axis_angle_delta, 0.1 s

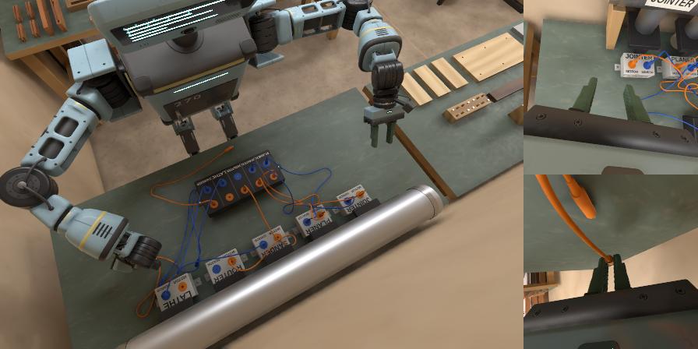R 435 -462 58, -40 -61 -68, 80 -59 6, 11. L 525 463 199, 61 -11 -79, -18 -98 0, 44. Base. Camera 725 -95 935, -34 19 -92, 45 89 2

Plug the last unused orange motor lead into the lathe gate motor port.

right position: 3.5 2.5 4.1; rotation: 0.34 -0.91 -0.24 12.5; gripper: 0.0
left position: 0.0 0.0 0.0
base: 0.0 0.0 0.0
